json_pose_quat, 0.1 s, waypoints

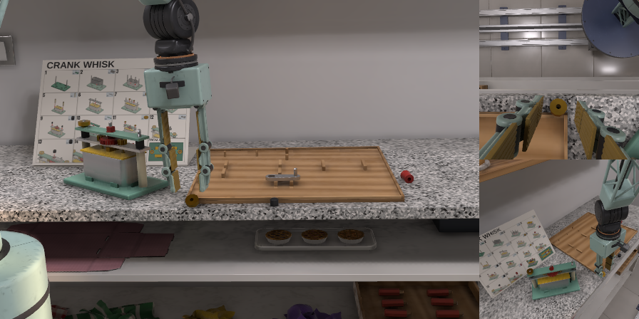R 65 -498 63, -6 -2 -100, 74 67 -6, 50. Base. Camera -1131 209 492, 79 -55 -27, -58 -81 -3
{"arm": {"position": [0.065, -0.498, 0.063], "rotation": [0.021, -0.405, -0.914, 0.022], "gripper": 0.050}, "base": [0.000, 0.000, 0.000]}

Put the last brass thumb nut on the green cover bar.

{"arm": {"position": [0.064, -0.499, 0.031], "rotation": [0.030, -0.401, -0.915, 0.032]}}
